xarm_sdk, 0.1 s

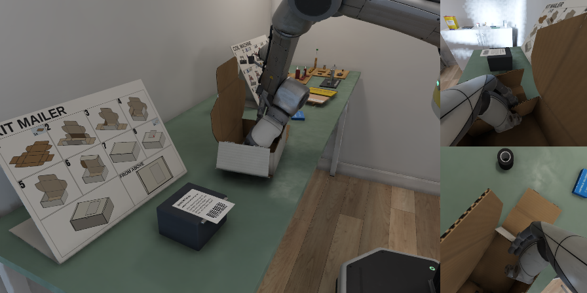R 622 -34 878, 6 84 -54, -1 -54 -84, 26, tips 15 29 134, 24 67 134, 7 74 136, -11 70 131. L 631 166 829, 51 -15 -85, -7 -99 13, 8, tips 16 -37 134, 25 -62 136, 7 -60 135, -12 -58 132. Base. Camera 405 978 1282, 30 -84 -45, -94 -33 0
right.set_servo_cartesian([621.7, -33.8, 878.3, -123.0, -1.6, -3.2])
right.set_gripper_position(211)
right.move_thumb(15.0, 28.8, 133.9)
right.move_index(24.4, 67.3, 134.5)
right.move_middle(6.9, 74.4, 135.7)
right.move_ring(-11.1, 70.1, 131.3)
left.set_servo_cartesian([630.9, 166.3, 829.0, 171.0, -31.1, 0.8])
left.set_gripper_position(68)
left.move_thumb(16.3, -36.7, 134.3)
left.move_index(25.2, -61.9, 135.9)
left.move_middle(6.9, -60.4, 135.2)
left.move_ring(-11.5, -57.8, 131.8)
base.move(0.0, 0.0, 0.0)

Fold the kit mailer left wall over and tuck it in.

right.set_servo_cartesian([620.8, -34.8, 863.7, -121.9, -1.8, -3.1])
right.set_gripper_position(306)
right.move_thumb(15.2, 27.8, 134.3)
right.move_index(29.3, 91.0, 136.7)
right.move_middle(6.9, 75.1, 136.5)
right.move_ring(-15.1, 96.1, 132.3)
left.set_servo_cartesian([632.3, 166.1, 828.3, 171.0, -30.9, 0.7])
left.set_gripper_position(159)
left.move_thumb(15.6, -33.0, 134.3)
left.move_index(24.4, -67.7, 135.1)
left.move_middle(5.9, -71.4, 135.2)
left.move_ring(-11.5, -69.8, 130.8)
base.move(0.0, -0.1, 0.0)
